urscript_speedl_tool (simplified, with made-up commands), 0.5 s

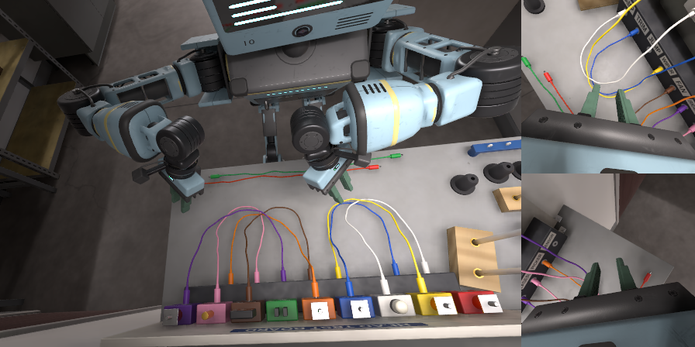R -285 583 187, -35 87 -36, -72 0 69, 30. L 117 595 200, 39 86 -32, -65 1 -76, 30. Base. Camera 734, -13 91 40, 99 14 0

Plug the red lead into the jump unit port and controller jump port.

right: speedl(in_tool([-0.095, 0.116, 0.029, -0.34, 0.00, 0.60]), a=5)
right: rq_move(186)
left: speedl(in_tool([-0.009, -0.199, 0.062, 0.35, 0.00, -0.61]), a=5)
left: rq_move(187)
set_base([0.000, 0.000, 0.000])
